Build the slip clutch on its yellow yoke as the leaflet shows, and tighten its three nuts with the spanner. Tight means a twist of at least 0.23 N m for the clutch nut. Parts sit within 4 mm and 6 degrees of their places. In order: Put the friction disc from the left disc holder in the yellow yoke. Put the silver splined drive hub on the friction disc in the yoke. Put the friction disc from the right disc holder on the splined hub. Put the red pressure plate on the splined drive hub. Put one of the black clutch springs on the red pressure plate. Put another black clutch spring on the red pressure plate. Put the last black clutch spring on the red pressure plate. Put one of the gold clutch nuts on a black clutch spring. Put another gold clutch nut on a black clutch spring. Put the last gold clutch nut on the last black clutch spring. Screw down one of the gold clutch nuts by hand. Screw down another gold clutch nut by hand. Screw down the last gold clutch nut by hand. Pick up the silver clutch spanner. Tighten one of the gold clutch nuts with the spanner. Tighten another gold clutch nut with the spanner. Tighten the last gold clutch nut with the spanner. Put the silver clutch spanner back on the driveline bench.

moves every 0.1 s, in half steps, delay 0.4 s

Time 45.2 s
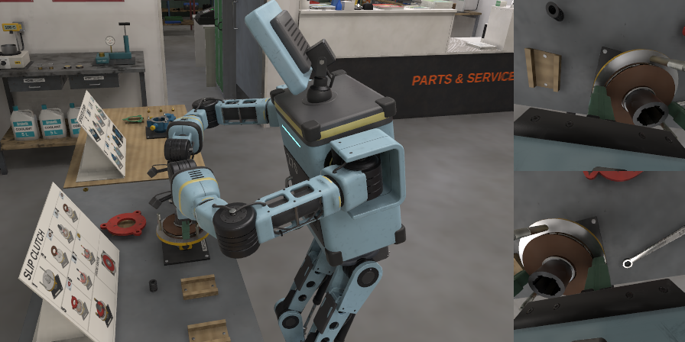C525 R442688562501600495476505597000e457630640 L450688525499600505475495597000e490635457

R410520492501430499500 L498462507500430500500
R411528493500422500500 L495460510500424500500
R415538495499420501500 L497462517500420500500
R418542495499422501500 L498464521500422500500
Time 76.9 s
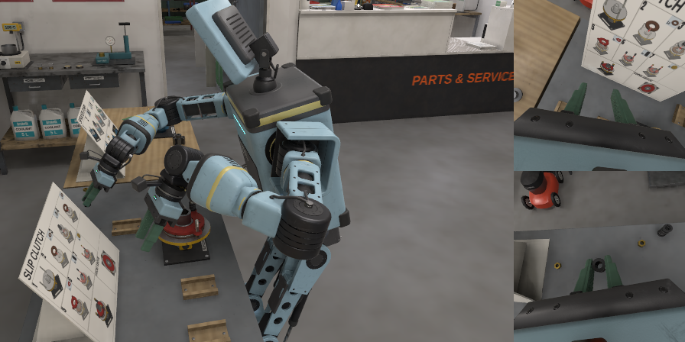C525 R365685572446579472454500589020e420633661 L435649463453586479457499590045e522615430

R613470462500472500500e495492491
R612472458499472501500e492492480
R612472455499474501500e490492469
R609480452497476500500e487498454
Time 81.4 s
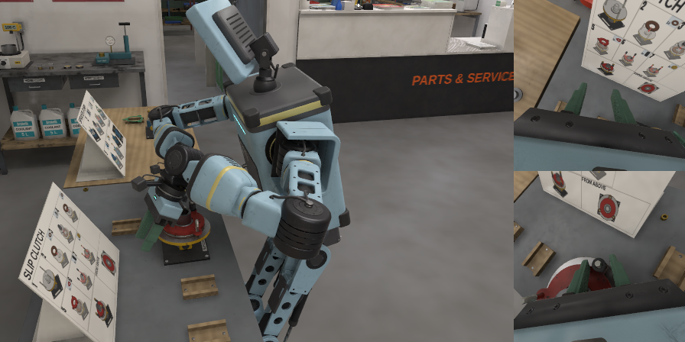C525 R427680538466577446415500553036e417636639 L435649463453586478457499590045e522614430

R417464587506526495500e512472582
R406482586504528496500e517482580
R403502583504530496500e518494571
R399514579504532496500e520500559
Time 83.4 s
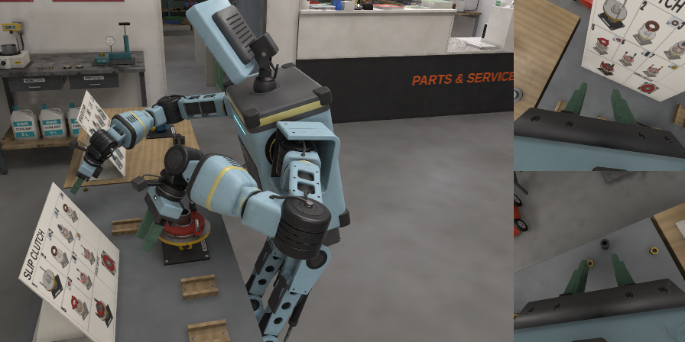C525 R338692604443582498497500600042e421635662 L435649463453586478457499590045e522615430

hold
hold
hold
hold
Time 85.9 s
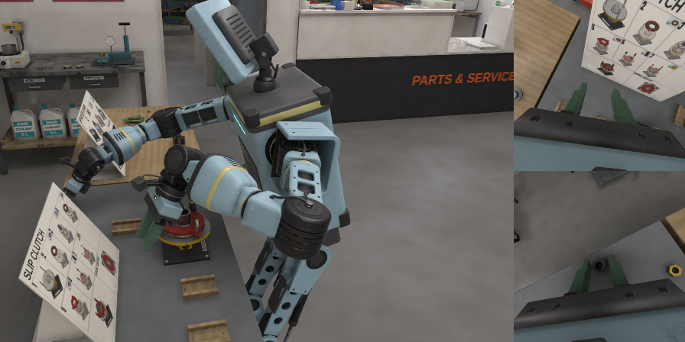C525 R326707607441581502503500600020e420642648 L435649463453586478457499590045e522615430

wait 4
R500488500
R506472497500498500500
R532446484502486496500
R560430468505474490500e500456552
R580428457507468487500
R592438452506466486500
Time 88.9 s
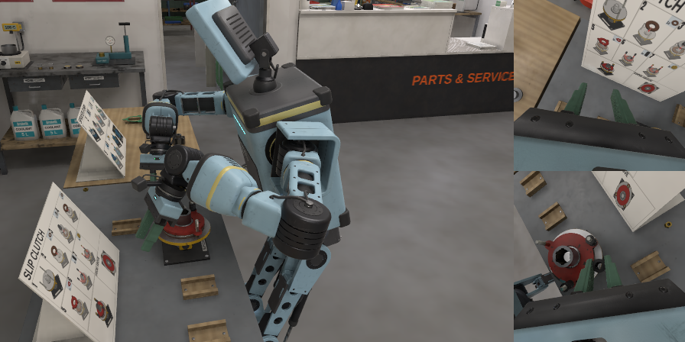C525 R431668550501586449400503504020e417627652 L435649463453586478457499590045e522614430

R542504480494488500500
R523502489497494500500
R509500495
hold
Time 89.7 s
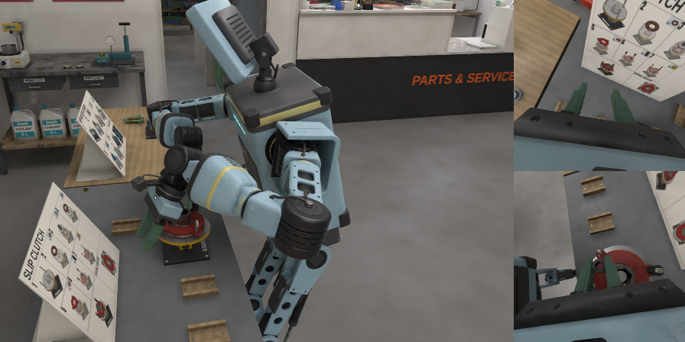C525 R456668536513581442403500477020e416632638 L435649463453586478457499590045e522614430

hold
R502500493
R503502483
R505502473
R507504466
R508506471
R505506479
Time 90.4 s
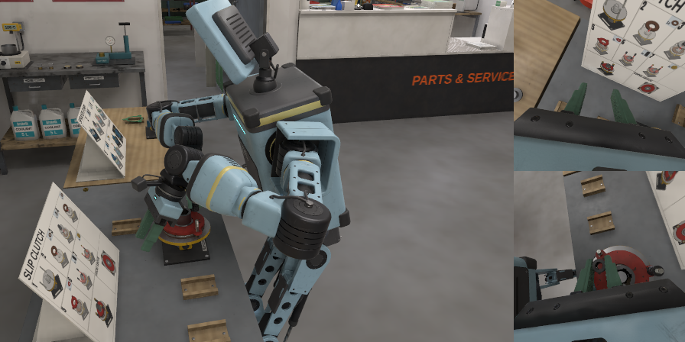C525 R457668535513581442403500477020e416632636 L435649463453586478457499590045e522614430

R502508490
R500512497
R500516500e501504504
R500518500e501506504
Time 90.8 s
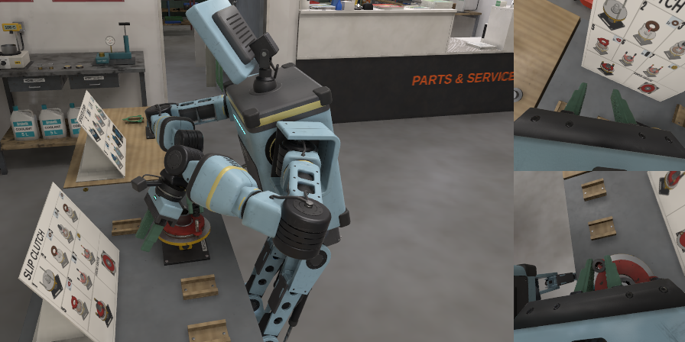C525 R458669530513581442403500477020e417633630 L435649463453586478457499590045e522614430

R500524500e501512504
R501534501
R500536500
R500534500
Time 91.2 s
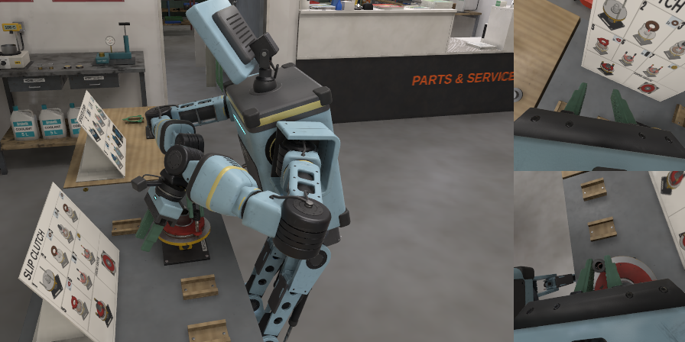C525 R458672528513581442403500477020e417635629 L435648463453586478457499590045e522614430

R500524500
R499512501
R499506501
hold
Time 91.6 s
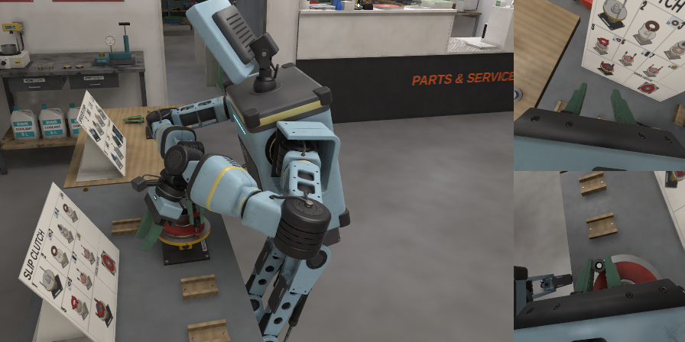C525 R458679528513581442403500477020e418639630 L435649463453586478457499590045e522614430

hold
R500500500500500500500
hold
hold
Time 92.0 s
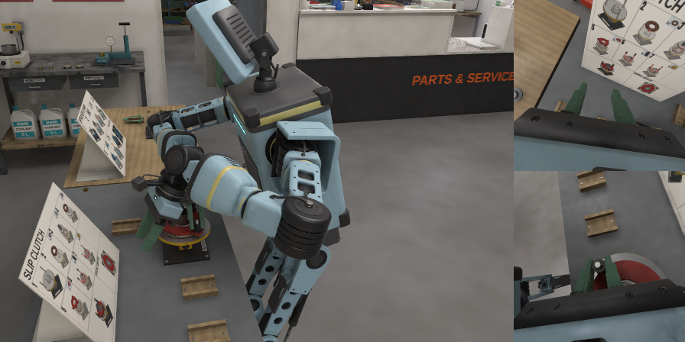C525 R458682528513580442403500477020e418640630 L435649463453586478457499590045e522614430

hold
R500500500500500500516
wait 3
R500494500
R500478500
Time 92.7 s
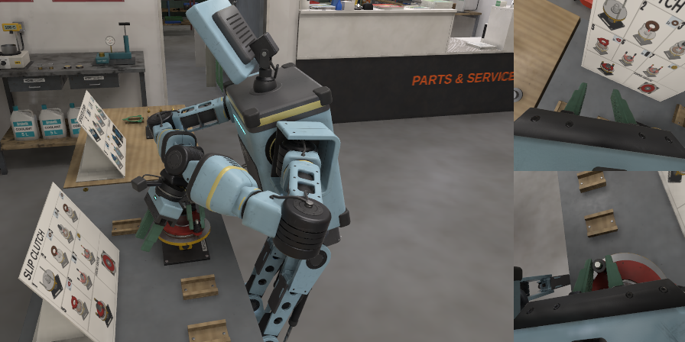C525 R458682528513580442403500477030e418640630 L435649463453586478457499590045e522614430

R493454510503504500500
R478426535507516499500
R456420558511528498500
R430438572511534498500e491444569
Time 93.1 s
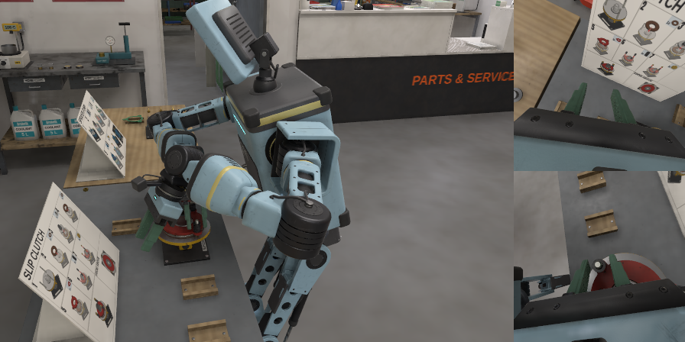C525 R458681528513580442403500477036e418640630 L435649463453586478457499590045e522614430

R409460578511538498500e498456585
R397482578511540498500e506472585
R395498575511542498500e510482578
R389508572510546499500
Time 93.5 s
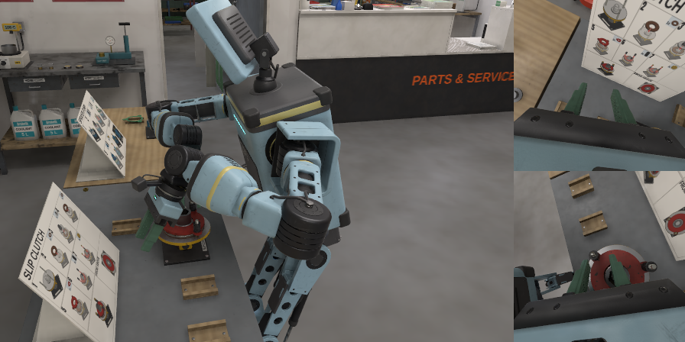C525 R449665539504584446400502495036e416628639 L435649463453586478457499590045e522614430

R388514570508546500500
R386522569508548500500
R386528566507550502500
R389534560504548504500
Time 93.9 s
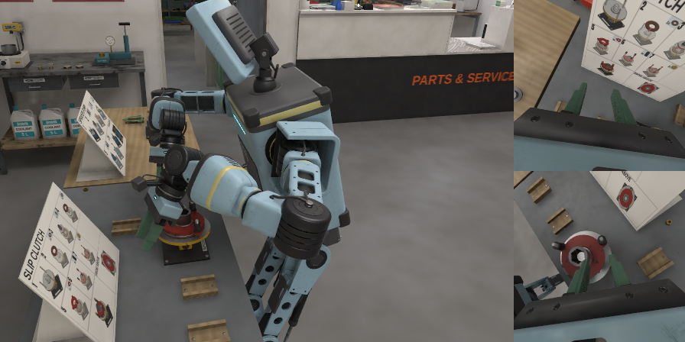C525 R429663554492587452403503522036e417624653 L435649463453586478457499590045e522614430

R389538558503548506500e512508527
R388542556501550507500
R387544555500548508500
R390550552498546507500
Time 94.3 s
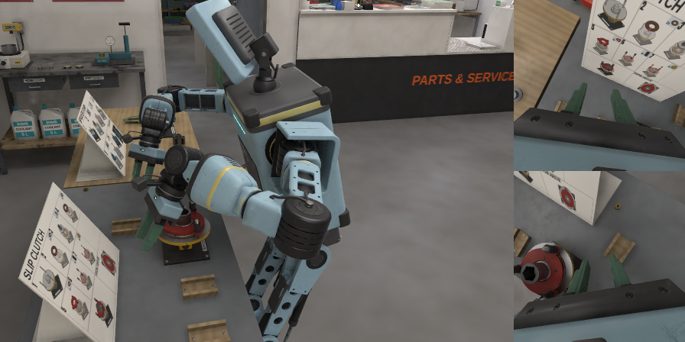C525 R405668569476590462417501555036e421625665 L435649463453586478457499590045e522615430

R390552549497546508500
R390556546495544513500
R396558541494540511500e498526480
R394562539494538511500e495528472
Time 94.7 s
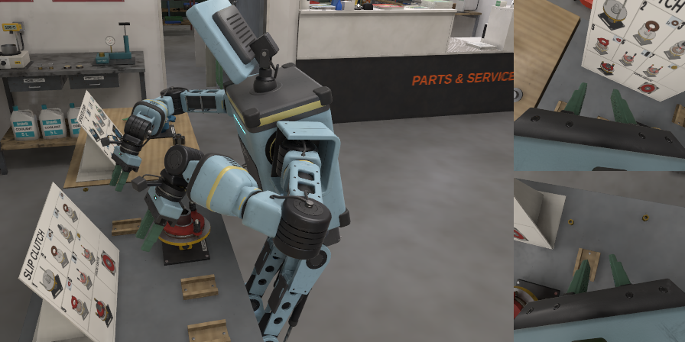C525 R378678582460588475445498583036e423629670 L435649463453586478457499590045e522614430

R401558532494532511500e495530466
R423554523495524510500e495530466
R444536514497518508500
R469524508497510506500
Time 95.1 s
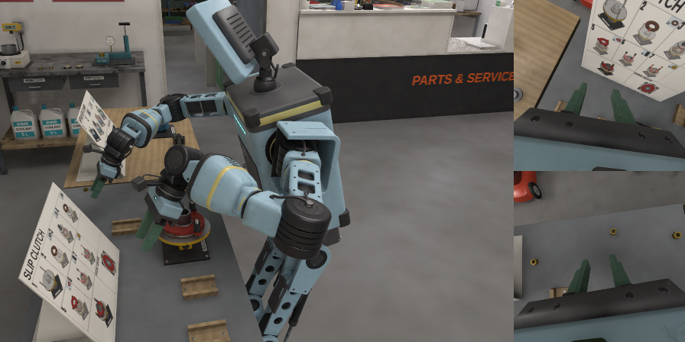C525 R354691593447584487474498596036e423635666 L435648463453586478457499590045e522614430

R483512502497504503500
hold
hold
hold
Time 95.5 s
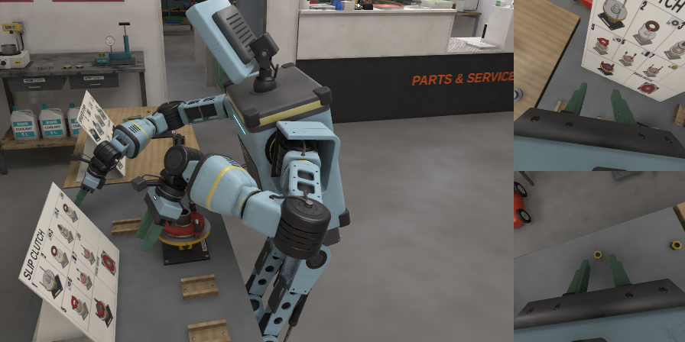C525 R342699597442581493488500599036e422640660 L435649463453586478457499590045e522614430

hold
hold
hold
hold
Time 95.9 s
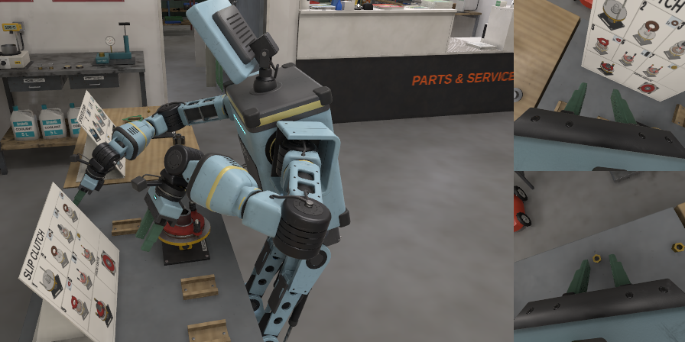C525 R341700597442581493489501599036e422641659 L435649463453586478457499590045e522614430

hold
R492510494500496500500
R482520490500492500500
R479528489501490501500
R482528492501492501500
R489524494
R496514498
R500508500
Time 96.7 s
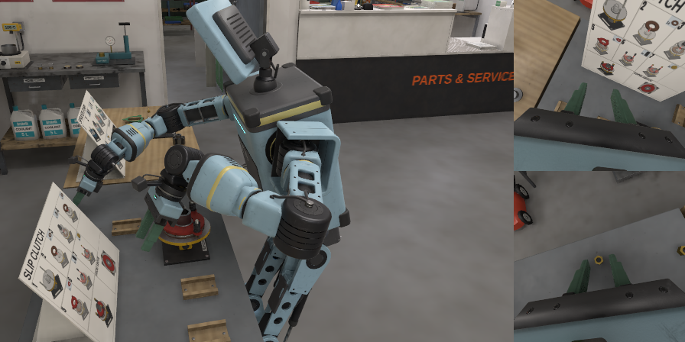C525 R339702596442581491486501599036e421642657 L435649463453586478457499590045e522614430

R500506500
hold
hold
hold
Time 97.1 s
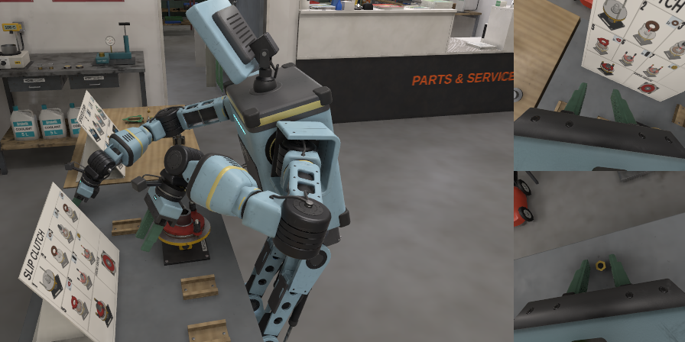C525 R336707595442581489482500598036e421644654 L435649463453586478457499590045e522614430

R501500501500498500477
hold
hold
hold
hold
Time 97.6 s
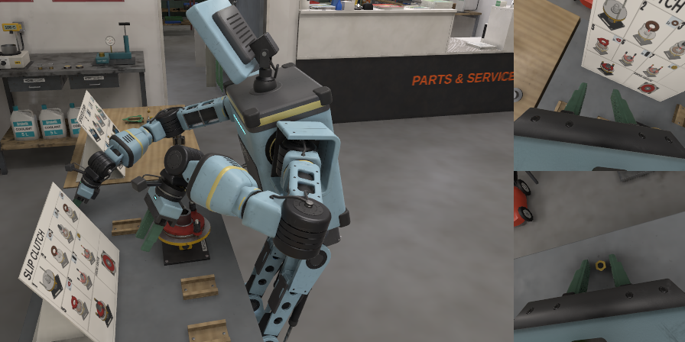C525 R336708595442581489482500598036e421644653 L435649463453586478457499590045e522614430

hold
R500488500
R503472497
R524440485499492499500
R553418472500484497500
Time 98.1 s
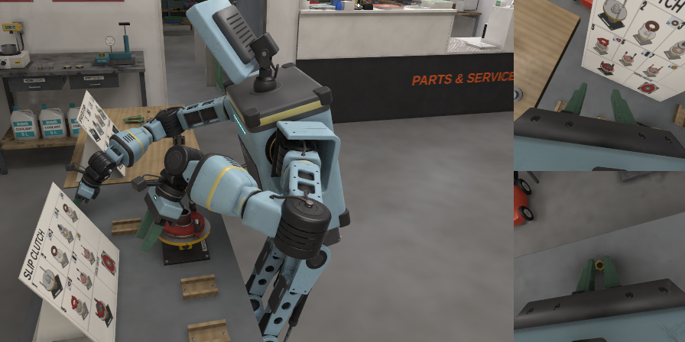C525 R337708595442581489481500598016e421644654 L435649463453586478457499590045e522614430

R575414463502480496500
R586426454502476496500e499462528
R593436448502474496500e499466523
R598446446502474496500e500474514
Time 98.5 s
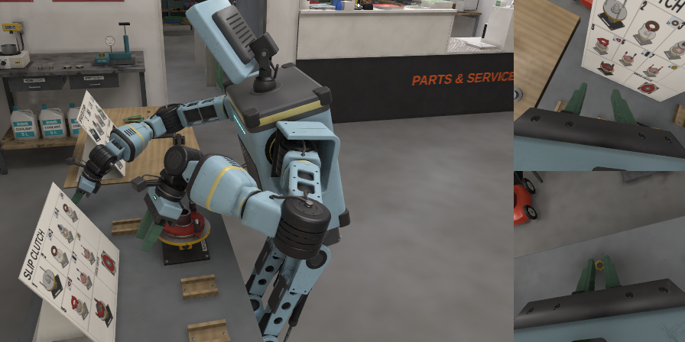C525 R340699593443581486477501597016e421641657 L435649463453586478457499590045e522614430

R602454445502472496500e498480507
R604456444500470497500e497482503
R608464442500470497500e496486496
R608466442499470499500
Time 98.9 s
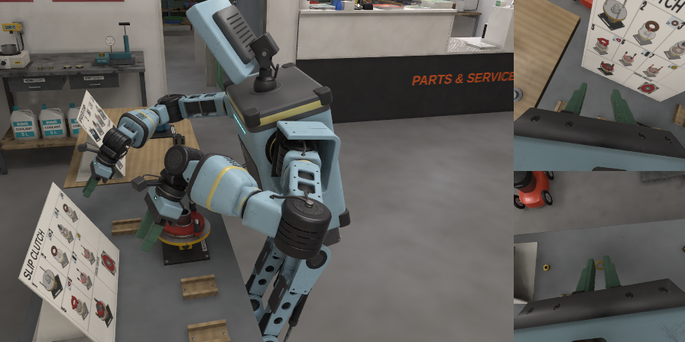C525 R359683582448582477461500592016e421634664 L435649463453586478457499590045e522614430

R608470439500470500500
R611476440500470500500
R611480440499472501500
R609486441497474500500e489498456
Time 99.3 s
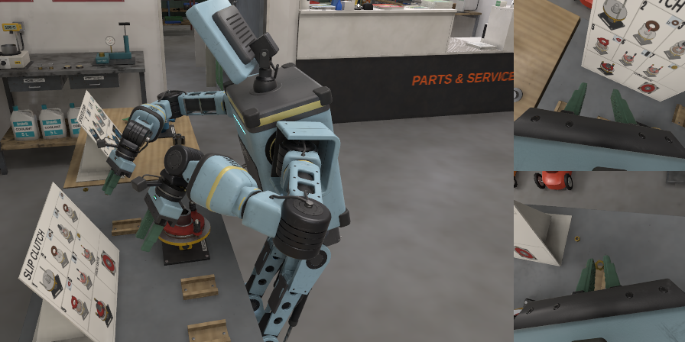C525 R384673569455583466440501580016e421629664 L435648463453586478457499590045e522614430

R609492441497474500500e487500446
R606496444497476503500e488504440
R592502452497482503500e492508442
R568504464499488501500
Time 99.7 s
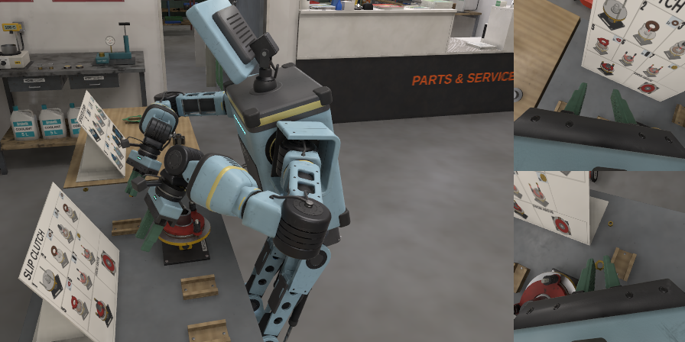C525 R408669555463582456424501565016e418629656 L435649463453586478457499590045e522614430

R542504477500492500500
R524504488499494499500
hold
hold
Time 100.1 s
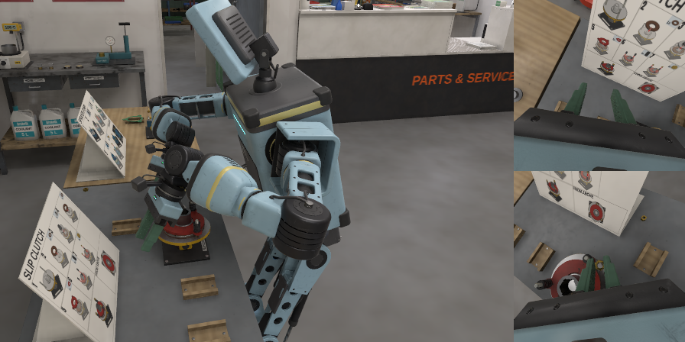C525 R426669546467581451417500555016e416630646 L435648463453586478457499590045e522615430

hold
hold
hold
hold
